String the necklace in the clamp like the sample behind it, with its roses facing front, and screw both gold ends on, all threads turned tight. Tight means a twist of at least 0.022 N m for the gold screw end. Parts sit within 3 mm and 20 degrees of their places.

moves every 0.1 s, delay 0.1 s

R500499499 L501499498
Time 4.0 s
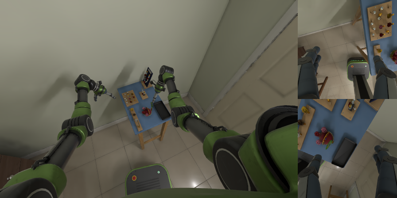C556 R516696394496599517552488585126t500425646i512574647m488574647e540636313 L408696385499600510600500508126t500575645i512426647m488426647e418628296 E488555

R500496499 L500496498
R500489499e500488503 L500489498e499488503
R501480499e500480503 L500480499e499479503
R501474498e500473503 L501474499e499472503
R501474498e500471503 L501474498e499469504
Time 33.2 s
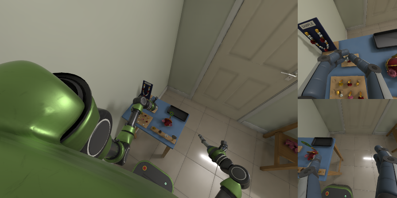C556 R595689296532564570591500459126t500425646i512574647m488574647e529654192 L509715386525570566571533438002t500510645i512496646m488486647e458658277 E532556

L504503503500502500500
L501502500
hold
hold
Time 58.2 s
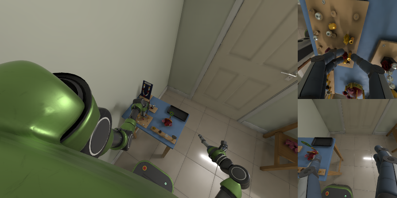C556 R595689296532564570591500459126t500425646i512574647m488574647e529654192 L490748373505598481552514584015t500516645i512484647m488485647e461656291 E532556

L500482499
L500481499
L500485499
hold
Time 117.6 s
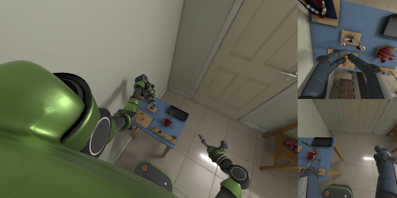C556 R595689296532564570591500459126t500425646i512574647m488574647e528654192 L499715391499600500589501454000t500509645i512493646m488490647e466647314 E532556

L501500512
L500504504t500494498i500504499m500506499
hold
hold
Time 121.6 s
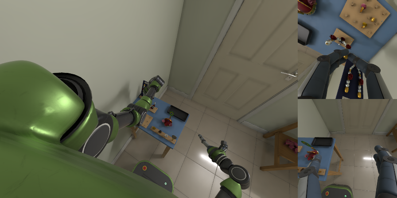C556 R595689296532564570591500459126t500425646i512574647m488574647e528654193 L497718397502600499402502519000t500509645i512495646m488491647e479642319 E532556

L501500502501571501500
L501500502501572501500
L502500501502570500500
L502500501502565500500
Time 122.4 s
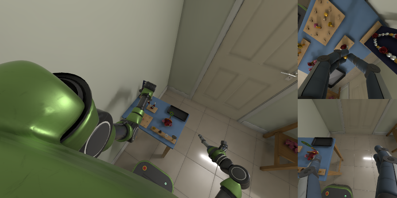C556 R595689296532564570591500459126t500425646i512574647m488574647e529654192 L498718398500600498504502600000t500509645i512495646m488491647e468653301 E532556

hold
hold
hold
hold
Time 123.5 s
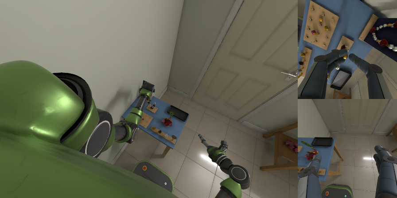C556 R595689296532564570591500459126t500425646i512574647m488574647e528654192 L498718398499600499518501598009t500514645i512489646m488487647e467653300 E532556

Li500497500m500498500
hold
Li500502500m500501500
hold
L499499499499496500500
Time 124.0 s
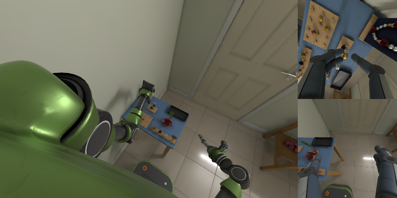C556 R595689296532564570591500459126t500425646i512574647m488574647e528654192 L499718398499600499518501598018t500518646i512483647m488483647e467653300 E532556

L499499499497488500500
L499500500494477500500
L499500500491465499500
L498501500488454498500
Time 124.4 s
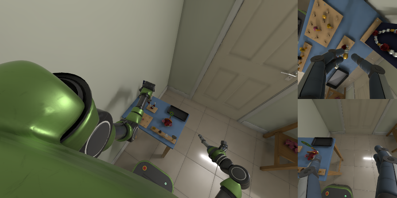C556 R595689296532564570591500459126t500425646i512574647m488574647e528654192 L498718398500600495503505600018t500518646i512483647m488483647e468653302 E532556

L497500500486443496500
L496501500486436494500
L495500499487432492500
L495500498490431491500
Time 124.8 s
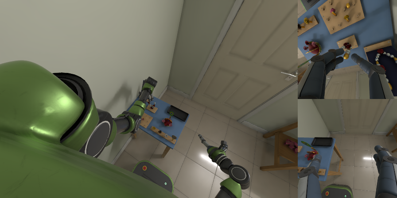C556 R595689296532564570591500459126t500425646i512574647m488574647e528654192 L498719397513598483445521581018t500518646i512483647m488483647e471648311 E532556

L496499496494430493500
L497499495497430497500
L498499495499430499500
L499499495500431500500
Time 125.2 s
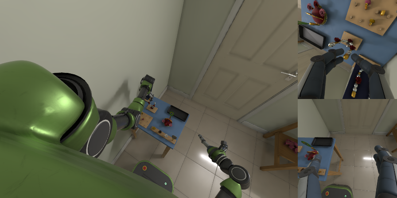C556 R595689296532564570591500459126t500425646i512574647m488574647e528654192 L497719397531595494407531517018t500518646i512483647m488483647e471646315 E532556

L500500495500431501500
L501499495500431501500
L502499495499430501500
L503499495499430500500
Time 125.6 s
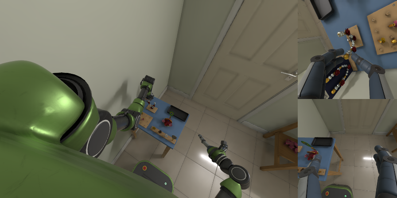C556 R595689296532564570591500459126t500425646i512574647m488574647e528654192 L498719396526595518422531446018t500518646i512483647m488483647e470646314 E532556

L503499495499430500500
L503500496500430500500
L503499497500430500500
L504499498500430500500
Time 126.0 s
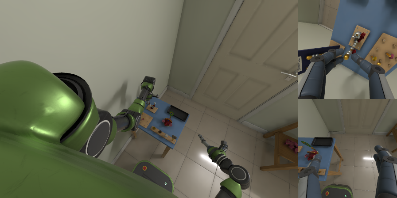C556 R595689296532564570591500459126t500425646i512574647m488574647e528654192 L498719395506595531483532407018t500518646i512483647m488483647e471647314 E532556

L504499499499430500500
L504499500499430500500
L504499501499430500500
L503499502500430499500
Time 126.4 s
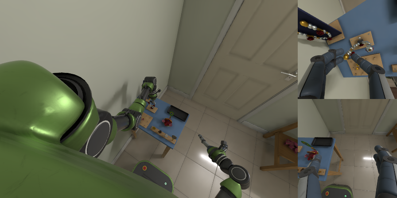C556 R595689296532564570591500459126t500425646i512574647m488574647e528654192 L499719396482595526554532422018t500518646i512483647m488483647e472646314 E532556

L503499502500430499500
L502499503500430499500
L501499503500430500500
L500499504501431500500
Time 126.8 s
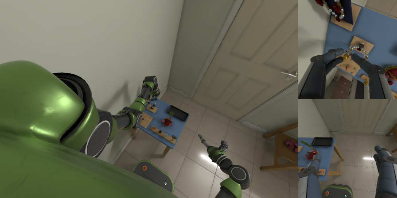C556 R595689296532564570591500459126t500425646i512574647m488574647e528654192 L500719397469595505594531484018t500518646i512483647m488483647e472645316 E532556

L499499503501431500500
L499499503501434499500
L499499503501440499500
L498499502501449499500
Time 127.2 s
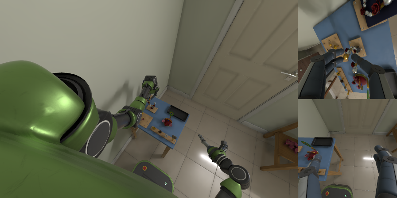C556 R595689296532564570591500459126t500425646i512574647m488574647e528654192 L499719397474595482579532553018t500518646i512483647m488483647e472644317 E532556

L498499501501460500500
L499499500501472500500
L500499500500484500500
hold
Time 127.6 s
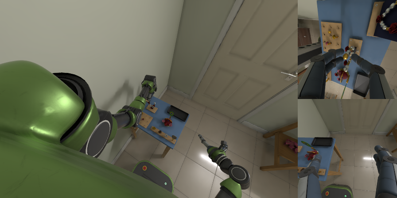C556 R595689296532564570591500459126t500425646i512574647m488574647e528654192 L499719398484595473549531582018t500518646i512483647m488483647e472644318 E532556

hold
hold
hold
Lt500495500i500504500m500504500
Lt500494500i500505500m500505500
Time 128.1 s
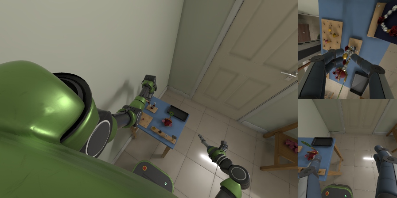C556 R595689296532564570591500459126t500425646i512574647m488574647e528654192 L499719398485595473545531583017t500518646i512484647m488483647e472644318 E532556

Lt500494500i500505500m500505500
Lt500494500i500505500m500505500
Lt500494500i500501500m500505500
Lt500494500m500506500
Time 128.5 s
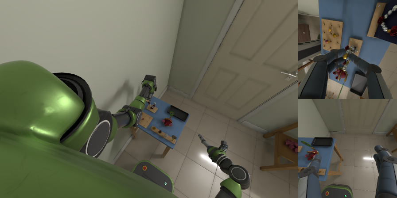C556 R595689296532564570591500459126t500425646i512574647m488574647e528654192 L499719398485595472546531583005t500511646i512488647m488489647e472644318 E532556

Lt500499499m500506499
Lt500497499i500503499m500502499
Lt500494497i500506498m500504498
L499499499t500493497m500504498
L499499499500501500500i500506498m500505498
L500499498500509500500
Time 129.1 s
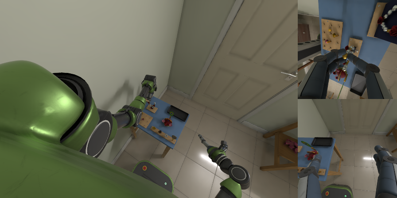C556 R595689296532564570591500459126t500425646i512574647m488574647e528654192 L499719398485595473546531583001t500508646i512488647m488491647e472644318 E532556

L500499498500518500500
L501499497500531500500
L502499496500543500500
L502499495500555500500
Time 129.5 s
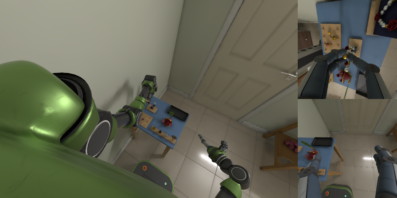C556 R594689296532564570591500459126t500425646i512574647m488574647e528654192 L499719398481595475559531575001t500508645i512489647m488491647e472644318 E532556

L502499494500565500500
L501499493500570499500
L500499493500573499500
L499499493500574499500
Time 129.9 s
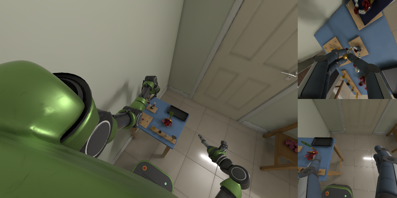C556 R594689296532564570591500459126t500425646i512574647m488574647e528654192 L500719397469595493592532522001t500509646i512490647m488492647e472645316 E532556

L498499493500575499500
L497499494499575500500
L495499495499575500500
L495499496499574500500
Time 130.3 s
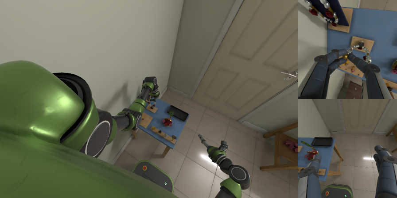C556 R594689296532564570591500459126t500425646i512574647m488574647e528654192 L499719396474595518578532447001t500509646i512490647m488492647e472646314 E532556

L494499497499574500500
L494499498499574500500
L493499499499574501500
L493499500499574501500
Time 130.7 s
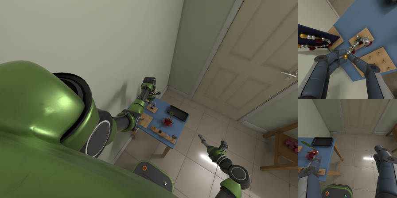C556 R595689296532564570591500459126t500425646i512574647m488574647e528654192 L498719395496595532513532406001t500509646i512490647m488492647e471647313 E532556

L494499502499575501500
L495499503499575501500
L495499504500575501500
L496499504500574501500
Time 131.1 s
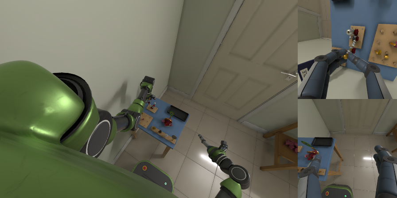C556 R595689296532564570591500459126t500425646i512574647m488574647e528654192 L497719396520595524439532427001t500509646i512490647m488492647e470647314 E532556

L497499505501574501500
L499499505501575501500
L500499505501575501500
L501499505501575501500
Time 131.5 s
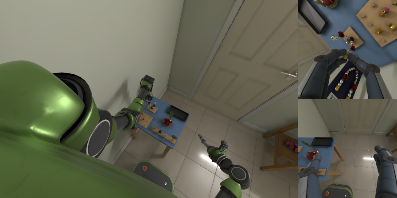C556 R595689296532564570591500459126t500425646i512574647m488574647e529654192 L497719397532595501405532496001t500509646i512490647m488492647e471646315 E532556

L502499504501575501500
L504499503501575500500
L504500502501573500500
L504500502501568500500
